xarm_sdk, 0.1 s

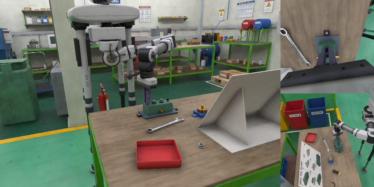R 595 94 77, 0 1 -100, -98 -18 0, 10. Base. Camera 1435 -237 414, -90 31 -31, 34 94 -3
arm.set_servo_cartesian([594.5, 93.5, 77.1, -179.8, 0.3, -79.5])
arm.set_gripper_position(80)
base.move(0.0, 0.0, 0.0)

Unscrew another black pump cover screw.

arm.set_servo_cartesian([594.8, 93.9, 77.0, -179.8, 0.3, -66.0])
arm.set_gripper_position(196)
base.move(-0.1, 0.2, 0.0)
